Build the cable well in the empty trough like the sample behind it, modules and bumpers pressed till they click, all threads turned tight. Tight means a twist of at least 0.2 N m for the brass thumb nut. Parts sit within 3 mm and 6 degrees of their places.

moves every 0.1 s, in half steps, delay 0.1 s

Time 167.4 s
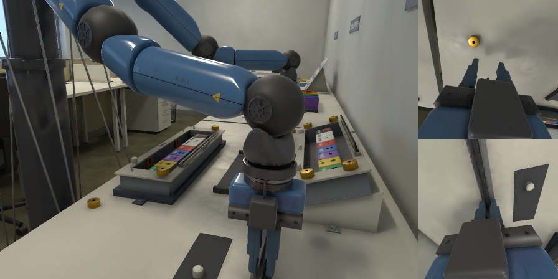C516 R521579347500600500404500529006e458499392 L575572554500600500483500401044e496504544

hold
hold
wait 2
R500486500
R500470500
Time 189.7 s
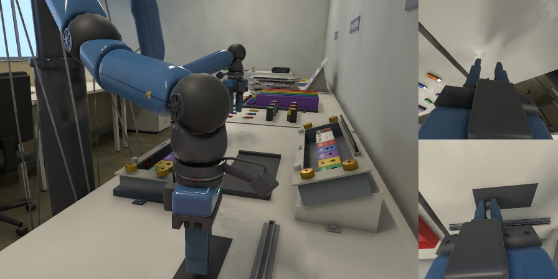C516 R498577348500600500513500599014e446501406 L526566574500600500416500445034e451530558

R493442558502440499500
R489468593503444500500
R487482614501442502500
R487488624501438502500
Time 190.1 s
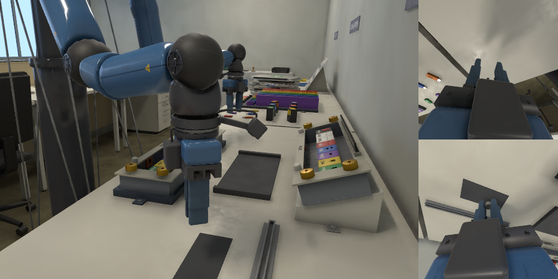C516 R496566363501600500468500595014e440512417 L526566574500600500416500445034e451530558

R486490629501438502500
R484490631501438502500
R484490631501436502500
R484490631503436500500
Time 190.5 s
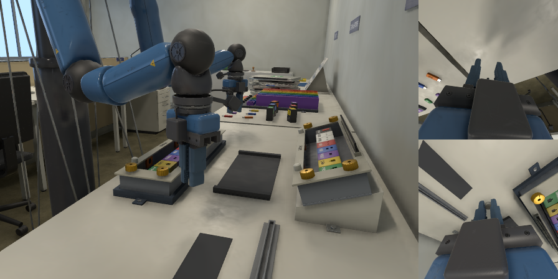C516 R494564388500600499432501573014e431523434 L526566575500600500416500445034e451530558

R487488631502438499500
R489490630499438496500
R488492628498436494500
R486494629499436496500
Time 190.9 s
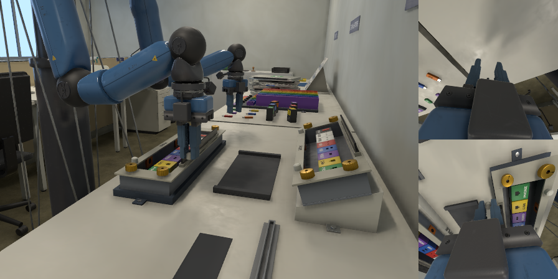C516 R490561420503600499404503526014e420528448 L526566575500600500416500445034e451530558

R487498631500436497500
R487500631499436498500
R487504631500438500500
R487506631501438502500
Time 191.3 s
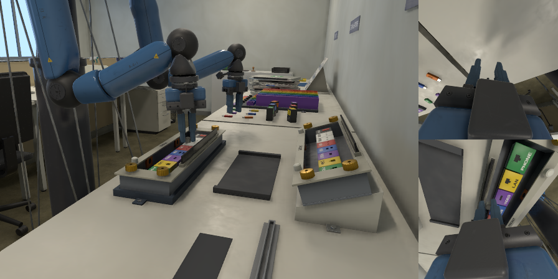C516 R487560448505600498403505477014e410530455 L526566575500600500416500445034e451530558

R484508631502436503500
R484508631501436504500
R484508631500438503500
R484508631501438504500
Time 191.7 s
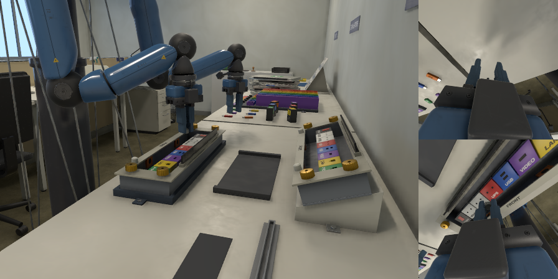C516 R484562477503600500425503434014e409530457 L526566575500600500416500445034e451530558

R487506621501436504500
R490504604500436503500
R491504576500446503500
R494504549500460503500
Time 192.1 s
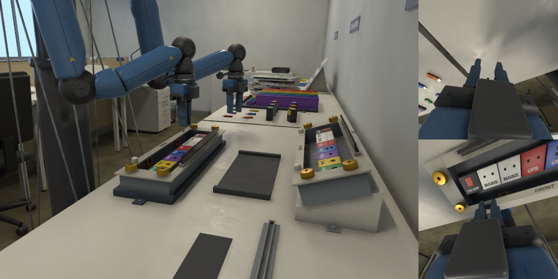C516 R481563501501600500464500407014e414529463 L526566575500600500416500445034e451530558

R496502525501478502500
R500500510
R500500503500498500500
R500500500
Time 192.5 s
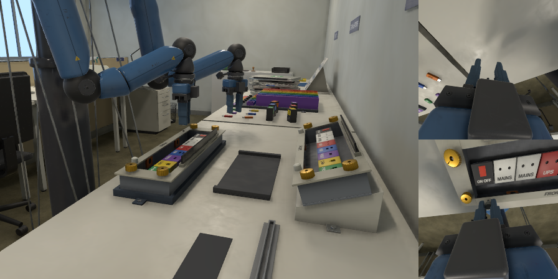C516 R480563506500600500477500403014e416529465 L526566575500600500416500445034e451530558

hold
hold
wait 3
R492508503
R488516504
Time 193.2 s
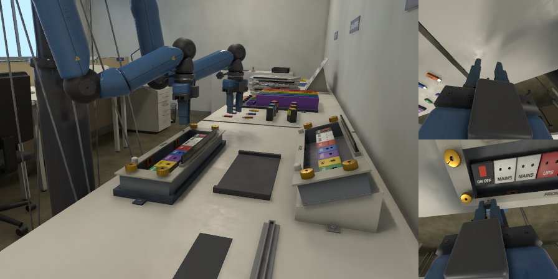C516 R481563506500600500478500402014e416529465 L526566575500600500416500445034e451530558

R494516502
R500512500
R504508499
R504508499
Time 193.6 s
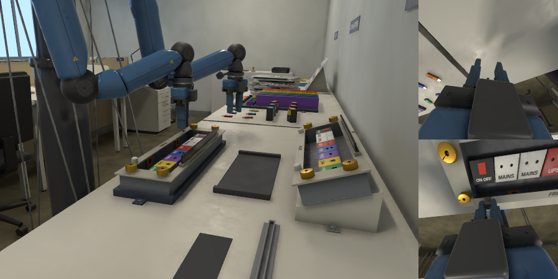C516 R479567507500600500478500402014e415529464 L526566575500600500416500445034e451530558

R502508499
R499508498
hold
R500502500
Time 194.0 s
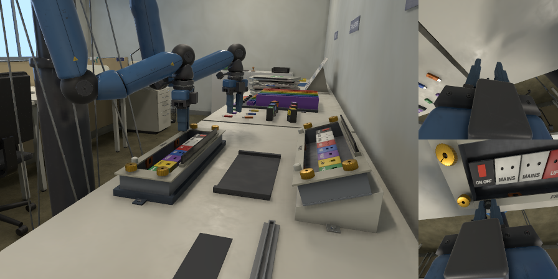C516 R480569506500600500478500402014e415529464 L526566575500600500416500445034e451530558

hold
hold
R500500500500500500510
R500500500500500500509
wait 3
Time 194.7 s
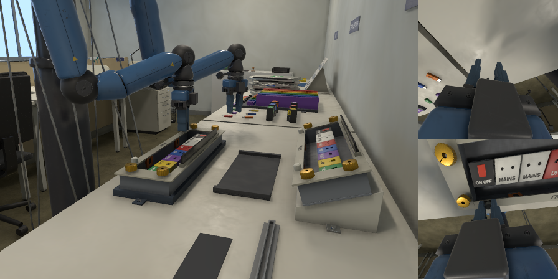C516 R480569506500600500478500402022e414529464 L526566575500600500416500445034e451530558

hold
R500496500
R500490500
R500484500
R498484501
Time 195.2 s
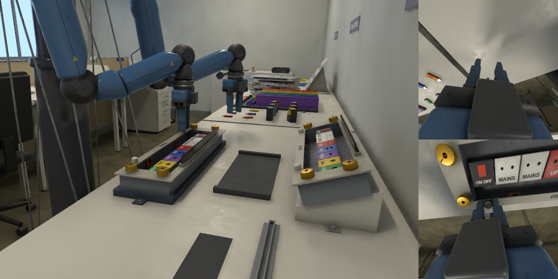C516 R480568506500600500478500402023e415529464 L526566575500600500416500445034e451530558

R500488500
R500494500
hold
R500500500501500502477
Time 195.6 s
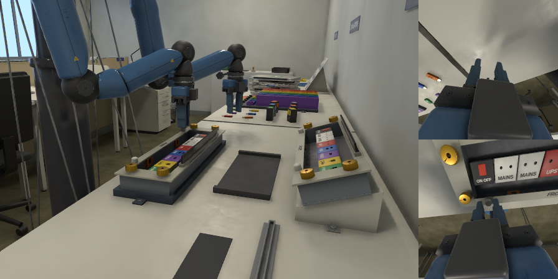C516 R480565506500600500478500402023e415529465 L526566575500600500416500445034e451530558

hold
hold
hold
hold
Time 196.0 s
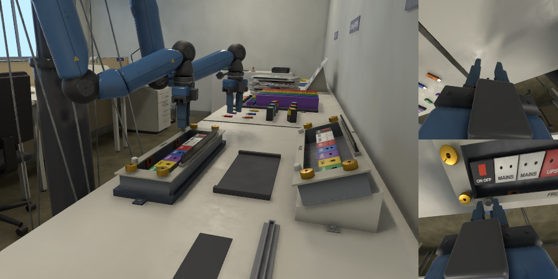C516 R480566506499600500478500402019e415529465 L526566575500600500416500445034e451530558

hold
hold
hold
R500506500
R500512500
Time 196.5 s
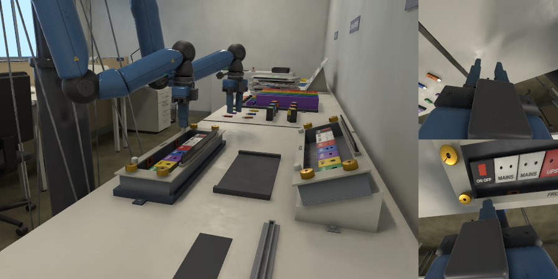C516 R480566506499600500478500402000e415529465 L526566575500600500416500445034e451530558

R498518501
R497524500
R497530500500500500500 L501500502
R499534498
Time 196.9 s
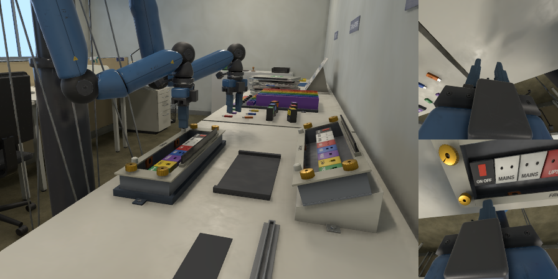C516 R480567507500600501478501403000e415529464 L526566574500600500416500445034e451530558

R499536498
hold
hold
R497522500500470503500 L497500490500452500505
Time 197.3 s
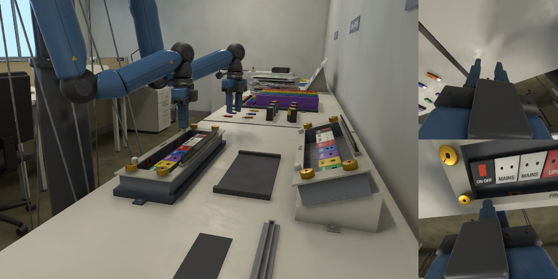C516 R480567507501600501478501403000e415529464 L526566575501600500416500445034e451530558

R498508497498440501539 L489500478500404500500
R499488481500432497500 L477498462498396501500
R499466461502436496500 L465496446498402501500
R497466438501440494500 L454494434500406500500
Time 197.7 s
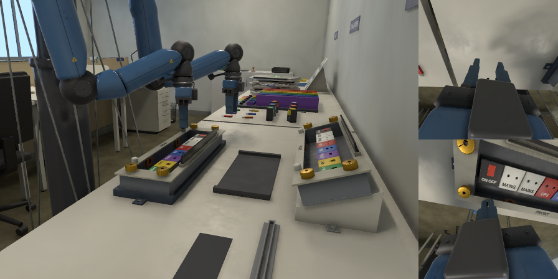C516 R480565504501600501519501402011e414529464 L522566568500600500467500406039e448530557

R496486416499442496500 L448494426500410500500
R495498405498444497500 L449494423500414500500
R496500404498446497500 L450496425498416501500
R497500405496448498500 L451498427497416500500
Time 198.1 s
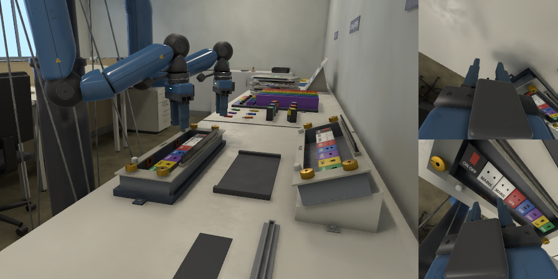C516 R479561488504600502555500416039e407530458 L513564554501600501526500403039e436530556

R498500407494448499500 L451498427497416500500
R497500408494448499500 L451496427498418501500
R496500406494448499500 L452496428498420501500
R496500406494448499500 L453496430497420500500
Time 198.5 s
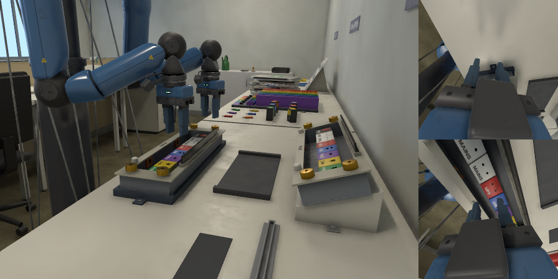C516 R478561464504600502586497449039e402530456 L500563536501600500583499444039e429529560

R497502405494448499500 L455498432497418500500
R498502402494448499500 L457498435497416500500
R497500395493444500500 L465506446498410501500
R497500388493438500500 L473518460500404503494
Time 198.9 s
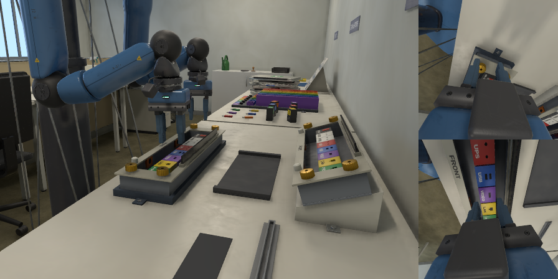C516 R477561443505600500599496487039e400530456 L491563521502600500600498505039e428529565

R496502384494434502500 L485524476500412503500
R495504382495430504500 L496526491498430501481
R497512401496428505500 L499518498498458501500
R496522431500430507494 L500508500
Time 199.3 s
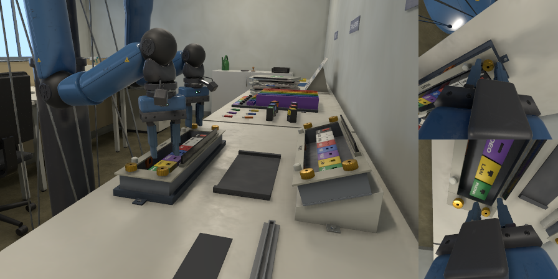C516 R476562418503600500592497538039e406530453 L488568517500600500580500560025e429529567

R497528462499440506500 L500504500500498500500
R499530486498454501480
R502520499500474500500
R500508500498492501500
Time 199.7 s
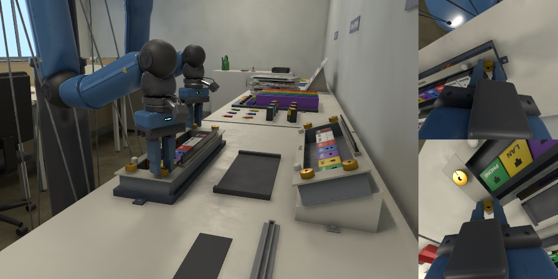C516 R476568411500600501571499571025e410530451 L488568517500600500578500563024e428529567

hold
R500506500500500500500
hold
hold
R500508500501550502500 L500504500500550500500
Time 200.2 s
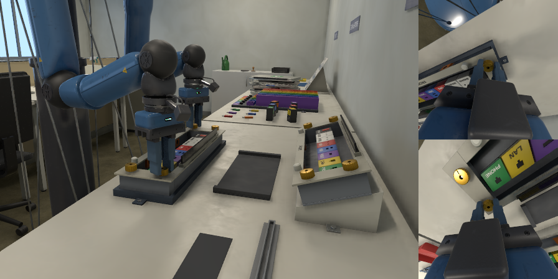C516 R476568411500600500568500574024e410530451 L488568517500600500578500563024e428529567

R500508500501598502500 L500504500500598500500
R500508500500614500500 L500504500500614500500
R499506498500614500500 L500504500501616502500
R499506498501614502500 L500504500501616502500
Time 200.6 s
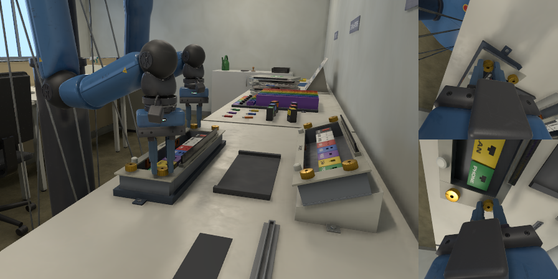C516 R476568411501600500599499514024e410530451 L488568517501600500600499499024e428529567

R499506498501616502500 L500504500500614500500
R499506498501618502500 L500504500500616500500
R499506498501616502500 L500504500500616500500
R497506500500616503500 L500504500500616500500
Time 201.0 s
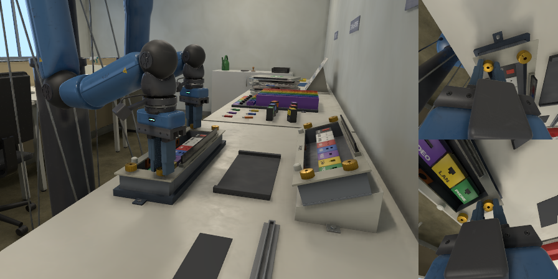C516 R476568411501600500575500433024e410530451 L488568517500600500564499423024e428529567

R497506500500616503500 L500504500502616499500
R497506500501616502500 L500504500502616499500
R497506500501616502500 L500504500500616500500
R497506500501616502500 L500504500501616502500
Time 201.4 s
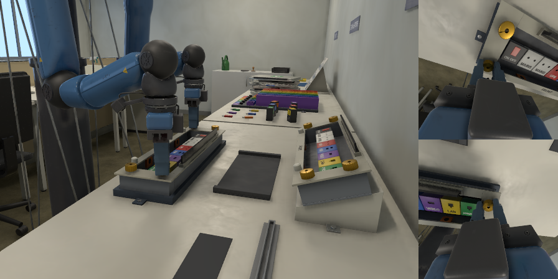C516 R476568411501600500508500400024e410530451 L488568517501600500492500400024e428529567

R497506500501616502500 L500504500501616502500
R498506501501616502500 L500504500500616500500
R498506501501616502500 L500504500500616500500
R498506501501616502500 L500504500500616500500
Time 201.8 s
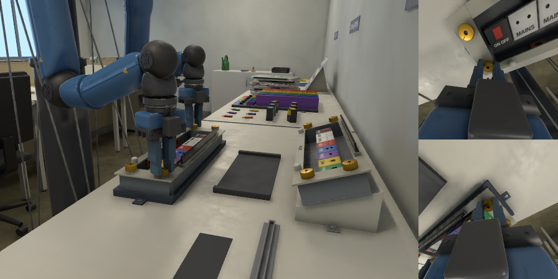C516 R476568411500600500421500438024e410530451 L488568517500600500413500451024e428529567

R498506501501616502500 L500502500500616500500
R498506501501616502500 L500502500500616500500
R498506501500616500500 L500504500502616499500
R498506501500616500500 L500504500502616499500
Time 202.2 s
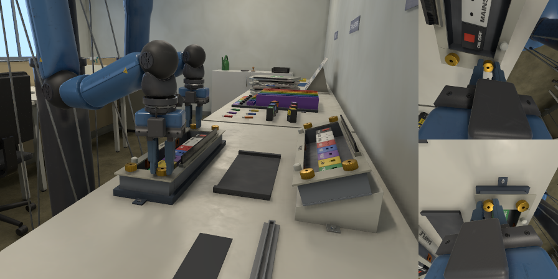C516 R476568411500600500402500520024e410530451 L488568517500600500406500535024e428529567

R498506501501616502500 L500504500500616500500
R498506501501614502500 L500502500500616500500
R498506501500614500500 L500502500500616500500
R500506500500616500500 L500502500500616500500
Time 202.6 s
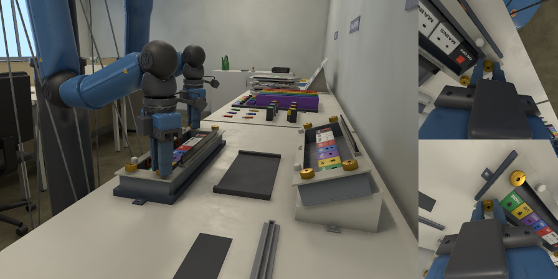C516 R476568411500600500452500588024e410530451 L488568517501600500467500594024e428529567

R500506500500612500510 L500502500500610500510
R500506500500590500500 L500502500500590500500
R500506500500564500500 L500502500500562500500
R500506500500534500500 L500502500500534500500
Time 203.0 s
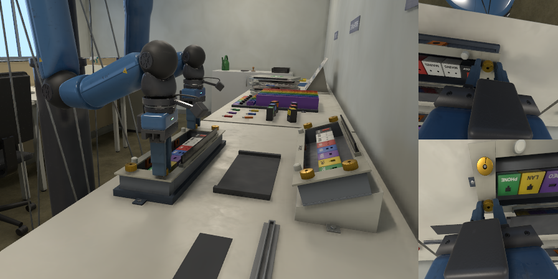C516 R476568411500600500523500597024e410530451 L488569517500600500539500592034e428529567

R500506500500512500500
hold
hold
hold
hold
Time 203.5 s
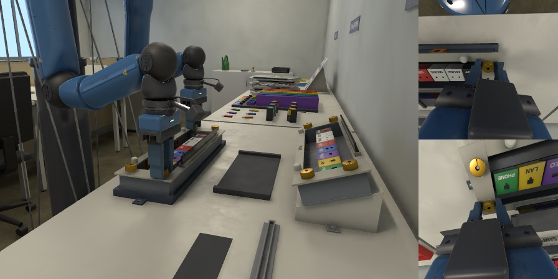C516 R476569411500600500533500594034e409530451 L488569517500600500547500588034e428529567

hold
R500500500500452500500 L499500498500452500500
R500500500500404500500 L499500498500404500500
R500500500500388500500 L500500500500388500500
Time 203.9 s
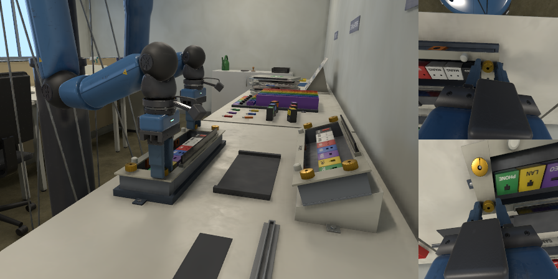C516 R476569411500600500518500598034e409530451 L488569517500600500533500594034e428529567

R500500500500386500500 L500500500500386500500
R500500500500386500500 L500500500500386500500
R500500500500388500500 L500498500500388500500
R500500500500388500500 L500498500500388500500
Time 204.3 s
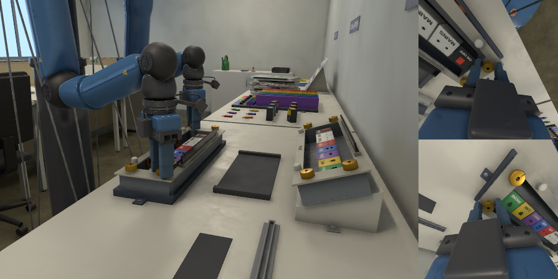C516 R476569411500600500437500577034e410530451 L488569517500600500449500586034e428529567

R500498500500386500500 L502500499500386500500
R500498500500386500500 L500500500500386500500
R500500500500388500500 L500500500500388500500
R500500500500388500500 L500500500500388500500
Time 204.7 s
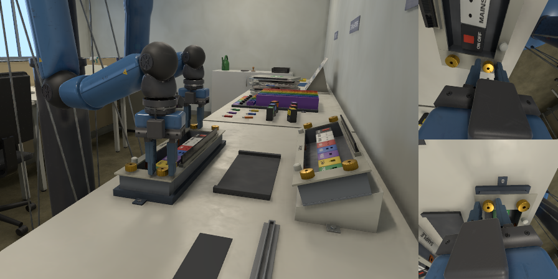C516 R476569411500600500400500501034e410530451 L488569517501600500401501517034e428529567

R500500500500388500500 L500500500500388500500
R500500500500386500500 L500500500500386500500
R500500500500386500500 L500500500498386501500
R500500500500388500500 L498500501498388501500
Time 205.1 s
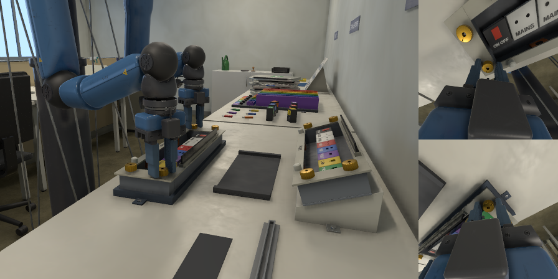C516 R476569411500600500434500424034e410530451 L488569517501600500424501435034e428529567

R500500500500388500500 L498500501500388500500
R500500500500388500500 L500500500500388500500
R500498500500386500500 L500500500500386500500
R500498500500386500500 L500500500500386500500
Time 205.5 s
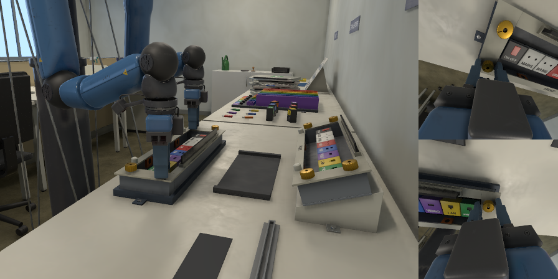C516 R476569411500600500515500401034e410530451 L488569517500600500500500400034e428529567

R500500500500388500500 L500498500500388500500
R500500500500388500500 L500498500500388500500
R500500500499386498500 L500500500500386500500
R500500500499386498500 L500500500500386500500
